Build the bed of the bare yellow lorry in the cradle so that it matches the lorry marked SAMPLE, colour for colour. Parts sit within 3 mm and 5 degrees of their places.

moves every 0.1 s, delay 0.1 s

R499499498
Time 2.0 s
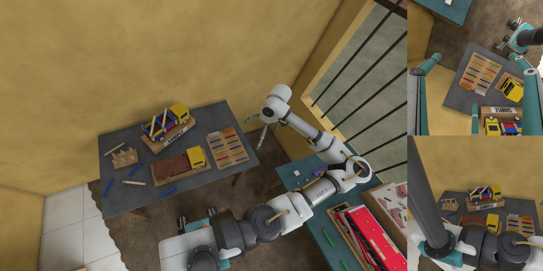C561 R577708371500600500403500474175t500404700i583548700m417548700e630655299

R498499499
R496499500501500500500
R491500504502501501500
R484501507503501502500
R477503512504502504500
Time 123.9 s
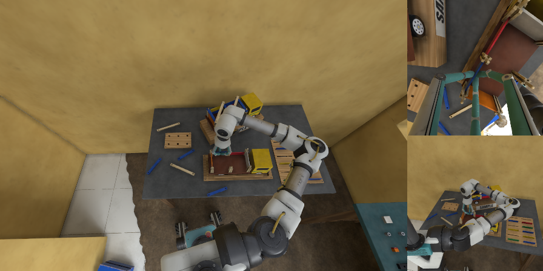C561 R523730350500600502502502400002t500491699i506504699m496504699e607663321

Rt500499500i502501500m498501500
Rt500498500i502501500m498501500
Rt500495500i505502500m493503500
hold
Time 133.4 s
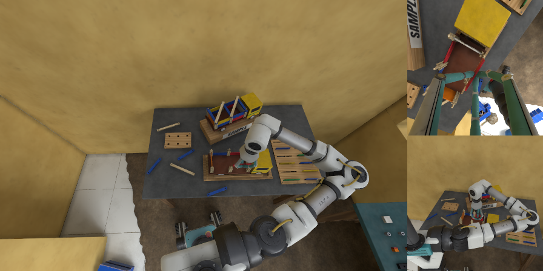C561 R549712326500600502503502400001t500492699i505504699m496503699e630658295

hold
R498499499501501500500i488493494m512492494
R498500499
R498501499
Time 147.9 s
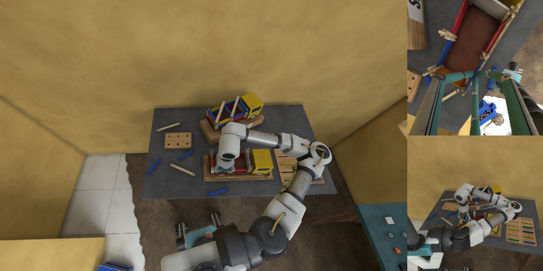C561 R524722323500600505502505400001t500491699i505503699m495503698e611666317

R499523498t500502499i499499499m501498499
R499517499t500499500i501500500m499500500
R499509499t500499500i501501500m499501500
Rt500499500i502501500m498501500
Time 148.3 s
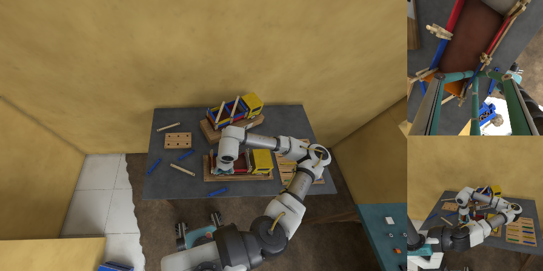C561 R524730323500600504503504400003t500489700i506504699m495503699e612669316

Rt500498500i503501500m497501500
Rt500495499i506503500m494503500
Rt500496500m494503501
Rt500498500
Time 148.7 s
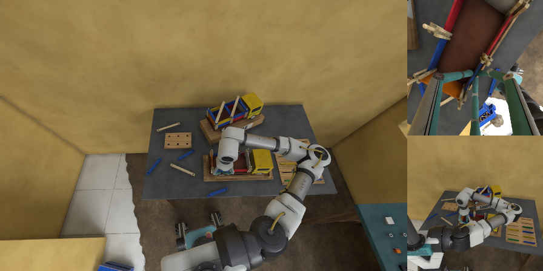C561 R524731324500600504503504400010t500486700i510505699m491505699e612669316

hold
hold
R499494499
R499487499m499500500
R500473499
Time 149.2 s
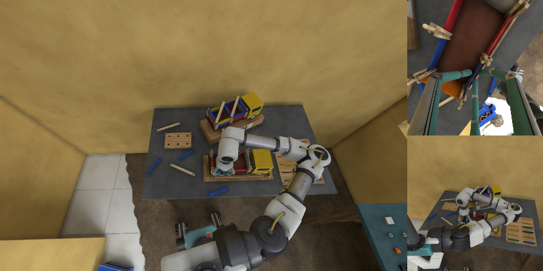C561 R524731324500600504503504400017t500484700i513507699m487507699e612669316

R502459499t500499500i502501501m498501500
R510448500t500498500i503502501m498501500
R520442502m498501500
R535447503i501501500
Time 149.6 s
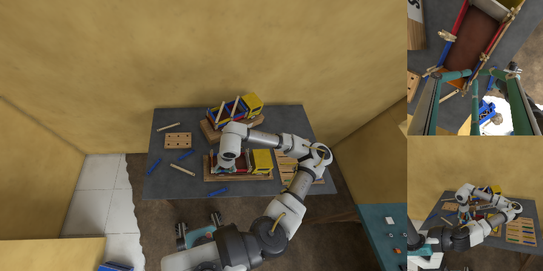C561 R526719324500600504503504400021t500483700i514508700m486508700e612665316

R549457505
R559473506499500500500
R565486507
R566498508499500499500
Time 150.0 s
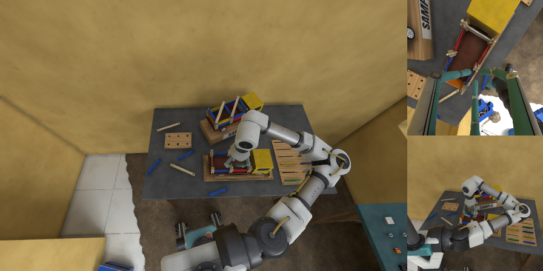C561 R540704326499600504503504400023t500482700i515509700m485509700e623659305

R567506508
R566511508
R566514508
R566515508500500499500
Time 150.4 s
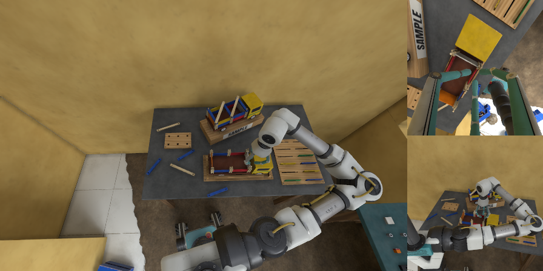C561 R563705329499600503503503400023t500482700i515509700m485509700e636656282

R566515508e515490443
R566515508499500500500
R565515508
R566516507
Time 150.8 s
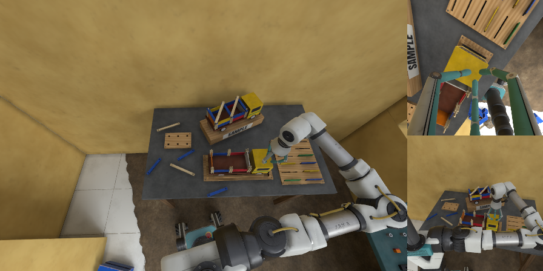C561 R585711333500600502503502400023t500482700i515509700m485509700e641652263

R566515508
R566515508
R566515508500500499500e501497483
R565516507e501500487
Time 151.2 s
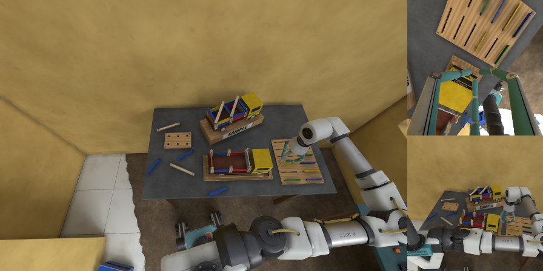C561 R608717336499600501503501400023t500482700i515509700m485509700e642650253

R565517508
R564519507
R564522508
R561526507500500499500
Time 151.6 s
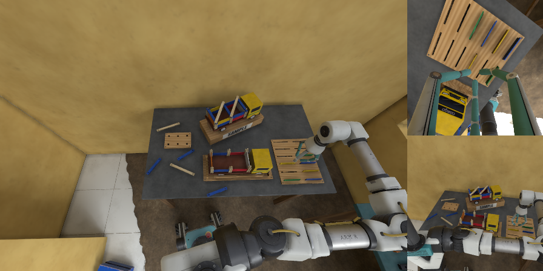C561 R631723339499600500503500400023t500482700i515509700m485509700e642650250

R558529507
R547532505e499507512
R535533503e499508511
R520528501e500509511
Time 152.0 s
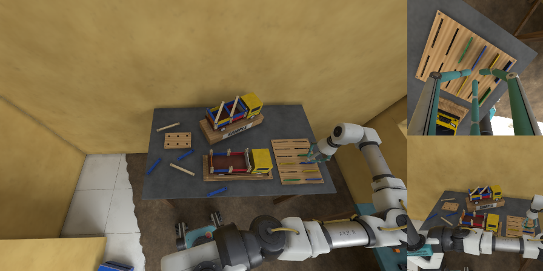C561 R651733341499600500503500400023t500482700i515509700m485509700e642650253

R509521500
R502512499
hold
hold
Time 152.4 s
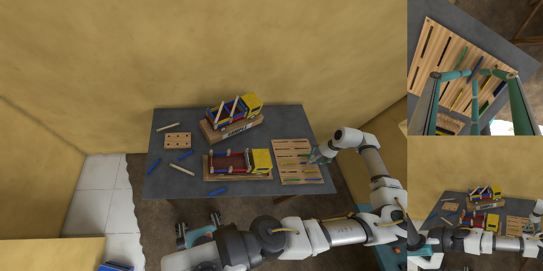C561 R656742342499600500503500400023t500482700i515509700m485509700e642652255

R499498499
hold
hold
R499502499
R499506499
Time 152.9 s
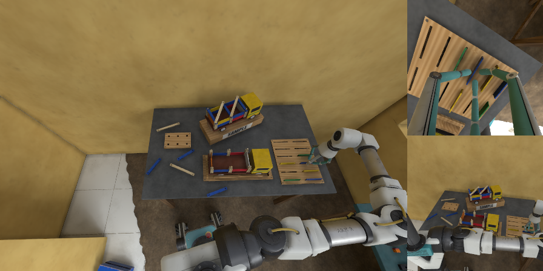C561 R656743342500600500503500400023t500482700i515509700m485509700e642652254

R499512499
R499515499t500503500i497498500m503499500
R499514498t500505500i495497500m505498500
R499510498t500505500m505498500
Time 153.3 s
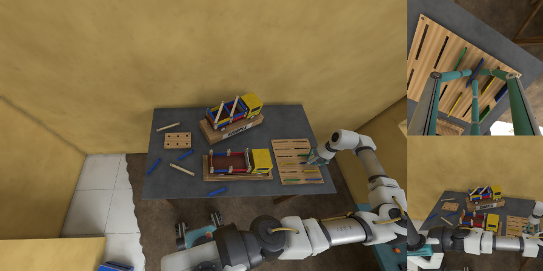C561 R656747342500600500503500400019t500484700i514508700m486508700e642652255

R499505499t500505500i495497500m504497500
Rt500505500i495497500m504497500
Rt500505500i495497500m504497500
Rt500501500i495497500m505497500
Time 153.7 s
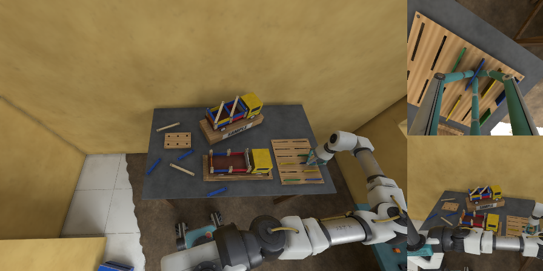C561 R656749342500600500503500400007t500490700i508505700m491505700e642652256

Rt500502499i498498499m502499499
Rt500507497i494495496m505496497
Rt500512496i490493495m509494495
Rt500513495i488491494m512491494
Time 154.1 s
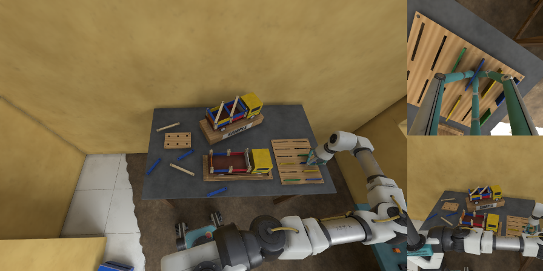C561 R656749342500600500503500400002t500491699i505504699m494504699e642652256

Ri487491494m512492495
Rt500511496
R499495499
R499489499
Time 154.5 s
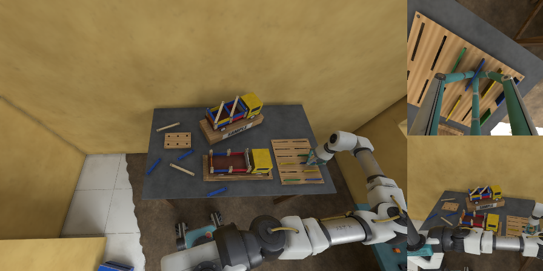C561 R656749342500600500503500400001t500492699i504504699m495504699e642652256

R493480502
R483472507
R469468514
R456468521
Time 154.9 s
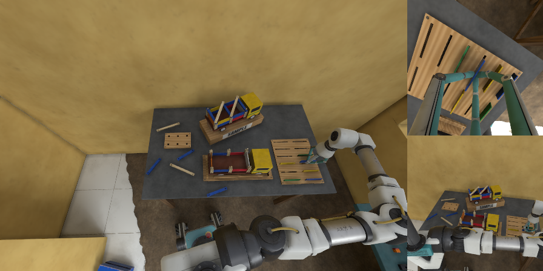C561 R653743344500600500503500400001t500492699i504504699m495504699e642652255

R447470525
R442472526
R440473524
R438474522
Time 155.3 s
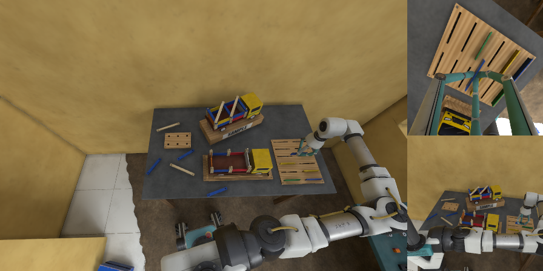C561 R636733352500600500503500400001t500492699i504504699m495504699e641653261

R437474519501500500500
R436475516
R435475512
R435475509
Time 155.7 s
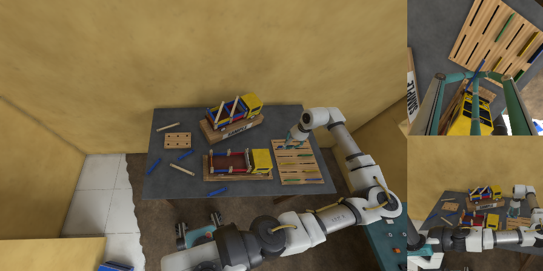C561 R615725359500600501503501400001t500492699i504504699m495504699e639655270

R434475505
R434475500
R434476495
R434476491501500500500
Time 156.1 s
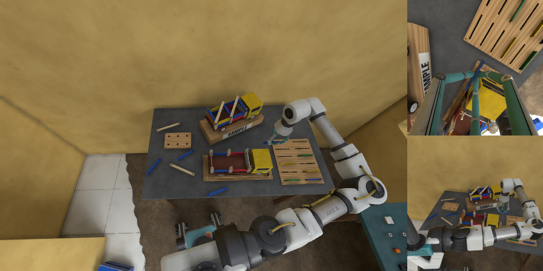C561 R593717361500600501503501400001t500492699i504504699m495504699e636657281

R435477488
R435478484e486499528
R435481482
R436484480
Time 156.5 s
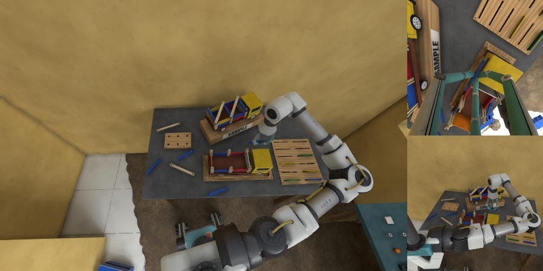C561 R571710357500600503503503400001t500492699i504504699m495504699e631658292

R441491480
R450500482
R464506486
R479511491
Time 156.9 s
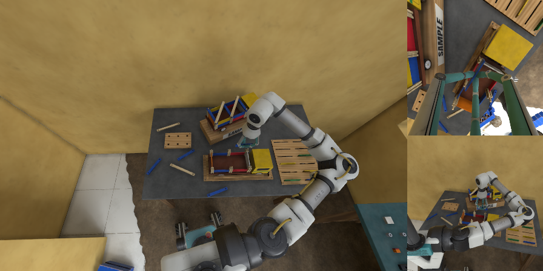C561 R552708351501600503503503400001t500492699i504504699m495504699e624658303

R490509496
R497506498500500501500
hold
hold
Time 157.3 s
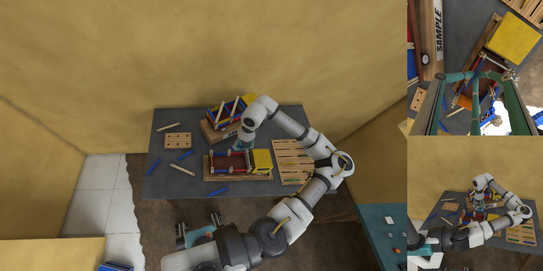C561 R548711350500600502503502400001t500492699i504504699m495504699e623659305

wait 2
R499499499
R499501499
R499503500i488490494m511491494
R499504500
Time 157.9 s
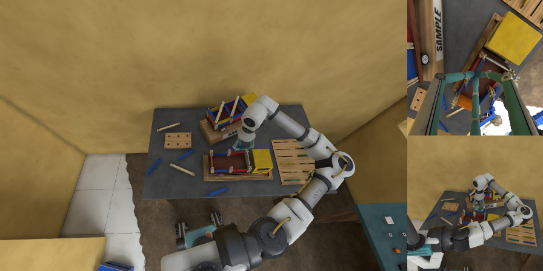C561 R548711350500600502503502400001t500492699i504504699m495504699e623660305

R499505499
R499505499
R499505498
R499505499
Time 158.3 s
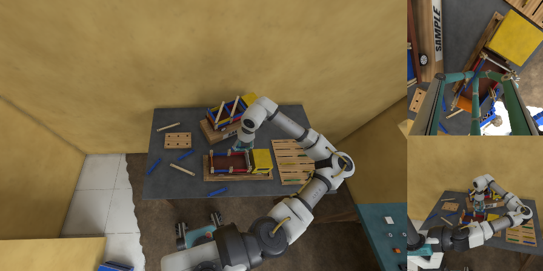C561 R548713350500600502503502400001t500492699i504504699m495504698e623660305

R499506498
R499506499
R499505499
R499505499
